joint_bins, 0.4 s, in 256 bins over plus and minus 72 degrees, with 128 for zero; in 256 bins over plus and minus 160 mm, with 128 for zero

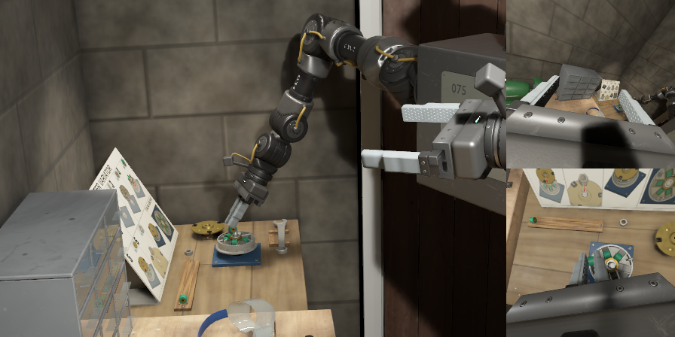R joints 47 104 -116 94 13 3 -84, 247 -739 115, 55 -12 -83, -22 -98 0, 13. L joints 57 59 -15 124 -49 14 -70, 505 216 596, 44 -89 -7, -87 -45 22, 110. Torso joints 904. Base. Camera 1101 948 865, -46 -83 -31, -87 50 -6

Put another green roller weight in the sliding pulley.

127 121 104 110 154 142 132 0 128 128 128 128 128 128 128 255 128 128 128 128
